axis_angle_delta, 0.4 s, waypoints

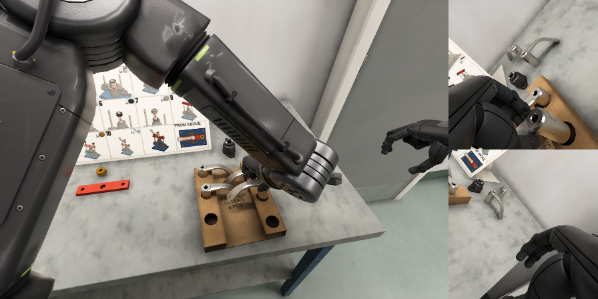R 493 -283 1043, 11 9 -99, 76 64 14, 44, tips 13 11 104, 20 67 105, 5 68 105, -9 34 55, -18 32 50. L 433 -6 970, 3 13 -99, -92 -39 -8, 14, tips 12 -25 105, 20 -52 106, 5 -51 105, -8 -36 49, -18 -34 44. Base. Camera 134 14 1348, 71 14 -69, 20 -98 0

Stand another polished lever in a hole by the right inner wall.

right position: 0.0 0.0 0.0; gripper: 4.4; thumb: 0.0 0.0 0.0; index: 0.0 0.0 0.0; middle: 0.0 -0.1 0.0; ring: 0.0 0.0 -0.1; little: 0.0 0.0 0.0
left position: 0.0 -0.1 -1.8; rotation: -0.04 -0.85 0.53 1.3; gripper: 0.0; thumb: 0.1 -0.8 -0.3; index: 0.0 0.4 -0.1; middle: 0.0 0.4 -0.2; ring: 0.0 0.0 0.0; little: 0.0 0.0 0.0
base: 0.0 -0.1 -0.1
